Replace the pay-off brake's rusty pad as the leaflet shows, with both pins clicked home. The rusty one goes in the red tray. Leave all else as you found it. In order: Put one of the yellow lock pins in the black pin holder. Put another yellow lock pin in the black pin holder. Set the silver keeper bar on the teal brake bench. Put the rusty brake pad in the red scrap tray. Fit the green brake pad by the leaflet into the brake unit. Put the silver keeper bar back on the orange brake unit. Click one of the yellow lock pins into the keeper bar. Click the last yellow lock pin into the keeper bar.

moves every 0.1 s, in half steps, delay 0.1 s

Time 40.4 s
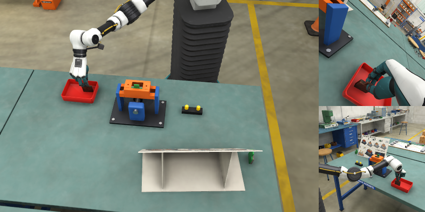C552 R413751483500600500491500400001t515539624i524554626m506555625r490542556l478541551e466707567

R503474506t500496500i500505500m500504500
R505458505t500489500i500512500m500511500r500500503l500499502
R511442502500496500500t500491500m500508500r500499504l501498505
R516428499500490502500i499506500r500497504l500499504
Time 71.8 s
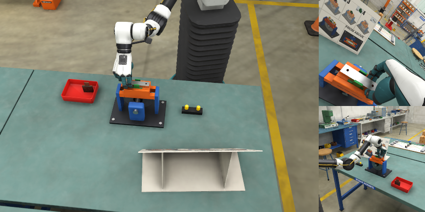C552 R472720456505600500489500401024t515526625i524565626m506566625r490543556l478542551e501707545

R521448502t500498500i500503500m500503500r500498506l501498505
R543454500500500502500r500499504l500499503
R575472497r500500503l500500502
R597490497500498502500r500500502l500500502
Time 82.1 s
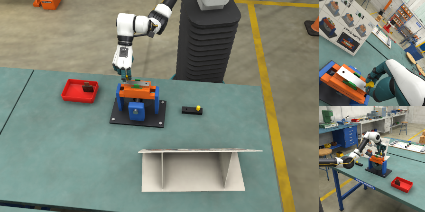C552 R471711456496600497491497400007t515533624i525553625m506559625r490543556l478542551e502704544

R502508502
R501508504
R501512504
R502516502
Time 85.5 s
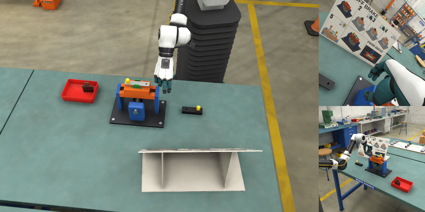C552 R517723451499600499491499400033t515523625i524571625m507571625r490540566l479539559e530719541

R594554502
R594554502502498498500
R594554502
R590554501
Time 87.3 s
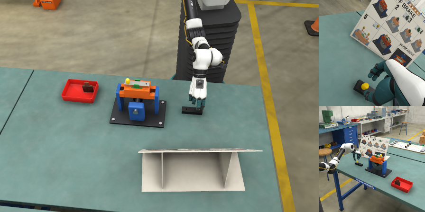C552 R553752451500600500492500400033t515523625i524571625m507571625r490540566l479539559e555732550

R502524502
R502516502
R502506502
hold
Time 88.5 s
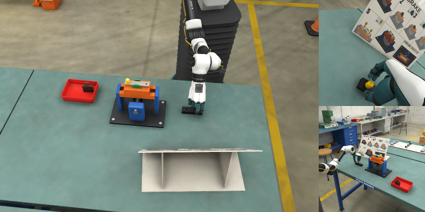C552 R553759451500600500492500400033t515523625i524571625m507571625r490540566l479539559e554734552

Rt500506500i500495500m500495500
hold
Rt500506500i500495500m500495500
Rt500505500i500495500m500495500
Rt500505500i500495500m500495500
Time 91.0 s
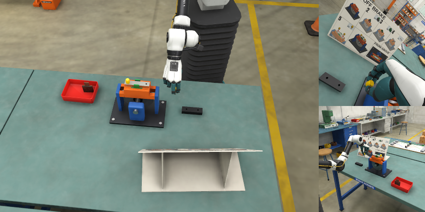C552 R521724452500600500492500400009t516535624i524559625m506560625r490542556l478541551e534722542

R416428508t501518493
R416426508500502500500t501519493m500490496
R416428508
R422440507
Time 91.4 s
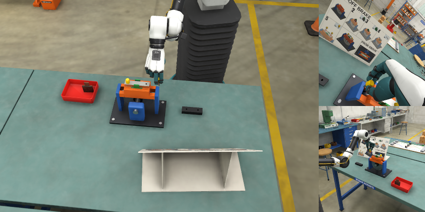C552 R503710453500600500491500400009t516536624i524560625m506560625r490543556l478541551e522711539

R436466506
R460492504
R484510503
R498516502
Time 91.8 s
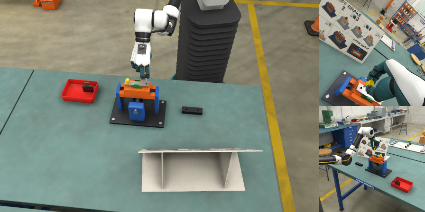C552 R491705454500600500491500400009t516536624i524560625m506560625r490543556l478541551e514703538

R503510504
R503502504
hold
hold
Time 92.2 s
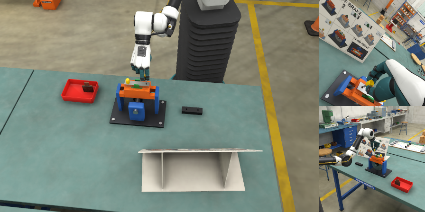C552 R491707454500600500491500400009t516536624i524560625m506560625r490543556l478541551e513705539

hold
R503498504494500503500
R504500507491500506500
R504500507491500506500t500518493i498490496
R503496506493500505500
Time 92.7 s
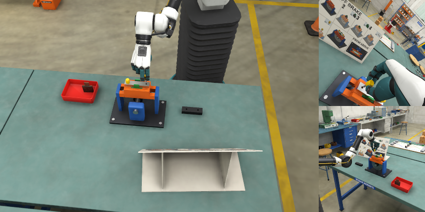C552 R491708454498600497491497400009t516536624i524560625m506560625r490543556l478541551e513708540

hold
R505498503
R503498504498500500500
hold
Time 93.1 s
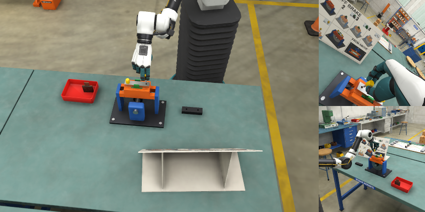C552 R491708454496600494491493401009t515535624i524559625m506560625r490543556l478541551e512710541

hold
hold
R503498504
R503500504
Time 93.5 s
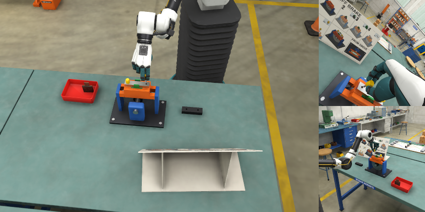C552 R491708455496600493491493401009t515535624i524559625m506560625r490543556l478541551e512711542

R503502504
R503504504
R503508504
R502510502
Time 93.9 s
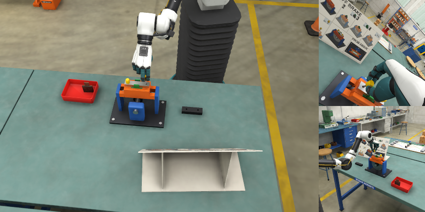C552 R491710455496600493491493401009t515535624i524559625m506560625r490543556l478541551e512712542

R502506502
hold
hold
hold
R503500504
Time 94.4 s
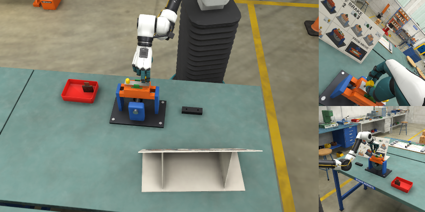C552 R491712455496600493491493401009t515535624i524559625m506560625r490543556l478541551e512713543

R503506506
R501508504
R501506504
R500512502
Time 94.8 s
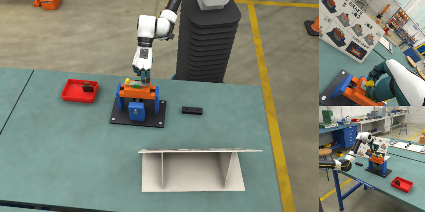C552 R491713455495600493491492401009t515535624i524559625m506560625r490543556l478541551e511714544

R502518502
hold
hold
hold
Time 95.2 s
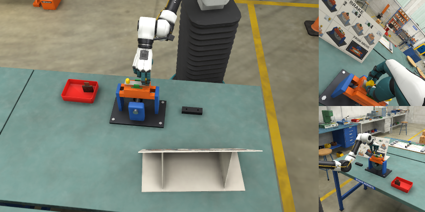C552 R492715455495600492491492401009t515535624i524559625m506560625r490543556l478541551e511715544

R500520502
R500532502
R500530502
R502516502
R502502502
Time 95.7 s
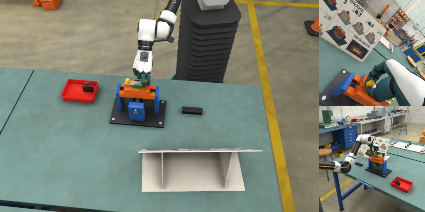C552 R491717455495600492491491401009t514536624i524559625m506560625r490543556l478541551e511717545

R502492502t502518494m500489495
R502490502
hold
hold
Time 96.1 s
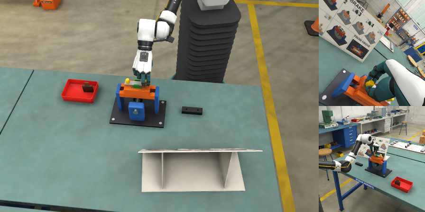C552 R491717455496600493491493401009t515535624i524559625m506560625r490543556l478541551e511716545

Rt502514495i498493498m500492496
R503494504t500505499i499498500m500497499
Rt500499500i500501500m500501500
R503488504t500497500i500503500m500503500
R501472504t500495500i500505500m500505500
R501456506t500482500i501518500m500516499r500498504l500499503
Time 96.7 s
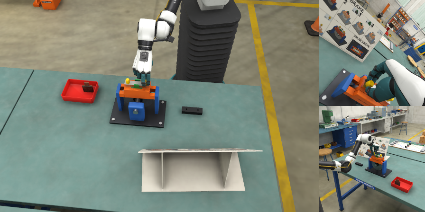C552 R491716455496600493491493401014t515533624i524561625m507562626r490543556l478541551e511716545

R504444522t500477500i500522500m500522499
R506438540t500483500m500517500r500498507l501498506
R505442558m500508500r500499504l500499503
R506454564r500500504l500500502
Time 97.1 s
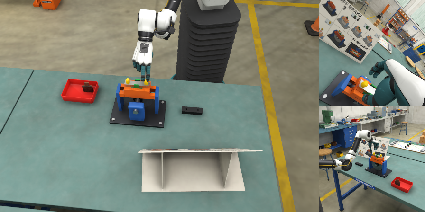C552 R492706458495600493491492401056t515512625i524582625m507583625r490541560l478540554e510712543

R507468554r500500502l500500502
R505478534r500500502
R503488518r500500502
R504492509l501500502
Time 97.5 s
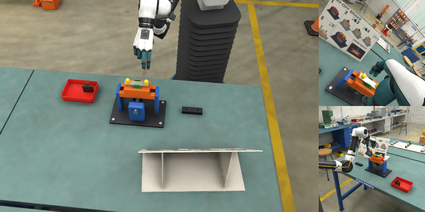C552 R492699469495600492491492401060t515509625i524584625m507585625r490541564l478539558e505713546

hold
hold
Rr500499500
hold
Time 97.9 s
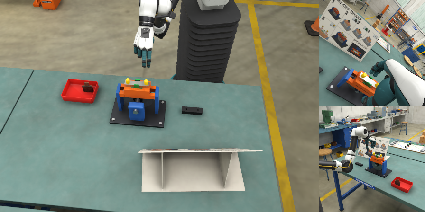C552 R493699470496600493491493401060t515509625i524584625m507585625r490541566l479539559e505713546

hold
hold
R503496504
hold
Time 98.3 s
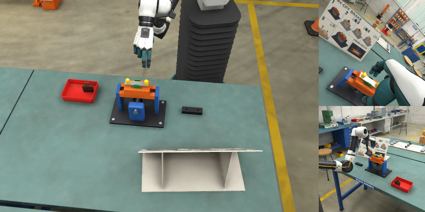C552 R493699470496600493491493401060t515509625i524584625m507585625r490540566l479539560e505713546

hold
hold
hold
hold
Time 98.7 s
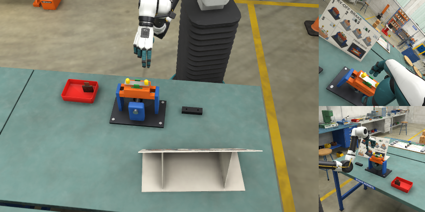C552 R493699470496600493491493401060t515509625i524584625m507585625r490540566l479539560e505713546

done
